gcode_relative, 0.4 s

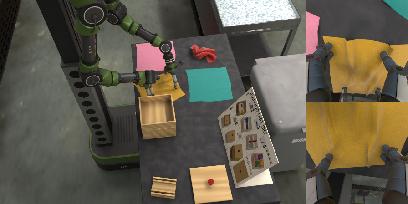R 260 -95 16, 1 -1 -100, 29 -96 1, 118, tips 0 -69 145, 12 66 147, -12 66 147. L 416 -8 16, 0 1 -100, 30 -95 -1, 115, tips 0 67 146, 12 -66 147, -12 -66 147. Base. Camera 300 -1272 1566, -1 58 -81, 99 -8 -7

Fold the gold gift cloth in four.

T1 G91 G1 X-1.2 Y3.5 Z-0.3 A0.0 B0.0 C0.0 S120.5
T1 M100 (thumb) 0.0 2.9 1.0
T2 G91 G1 X1.8 Y-3.7 Z0.2 A0.0 B0.0 C0.0 S124.4
T2 M100 (thumb) 0.0 2.0 -0.6
